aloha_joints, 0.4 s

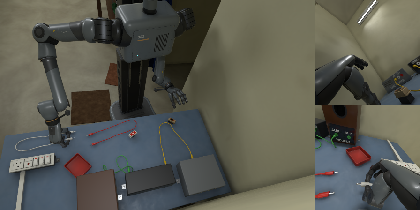R joints -51 63 9 109 62 -23 37, 304 -532 31, 7 36 -93, 85 -51 -13, 1, tips 17 31 107, 24 53 108, 6 45 63, -14 43 56. L joints -48 12 -37 109 19 51 -32, 336 133 98, 94 0 -35, -35 1 -94, 96, tips 17 13 122, 29 -106 123, 6 -107 125, -18 -107 121. Torso joints 725. Base. Camera 791 -381 1049, -44 34 -83, 41 90 15
[-0.842, 0.208, -0.640, 1.902, 0.337, 0.899, -0.561, 1.00, 0.017, 0.013, 0.122, 0.029, -0.106, 0.123, 0.006, -0.107, 0.125, -0.018, -0.107, 0.121, -0.896, 1.099, 0.150, 1.900, 1.079, -0.393, 0.638, 0.01, 0.017, 0.031, 0.107, 0.024, 0.053, 0.108, 0.006, 0.045, 0.063, -0.014, 0.043, 0.056, 0.725, 0.000, 0.000, 0.000]

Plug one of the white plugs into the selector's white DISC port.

[-0.848, 0.210, -0.641, 1.911, 0.335, 0.896, -0.562, 1.00, 0.017, 0.013, 0.122, 0.029, -0.106, 0.124, 0.006, -0.107, 0.125, -0.018, -0.107, 0.121, -0.985, 1.143, 0.384, 1.876, 1.580, -0.436, 0.295, 0.00, 0.019, 0.038, 0.105, 0.024, 0.047, 0.104, 0.006, 0.045, 0.064, -0.013, 0.042, 0.056, 0.722, 0.000, 0.000, 0.000]
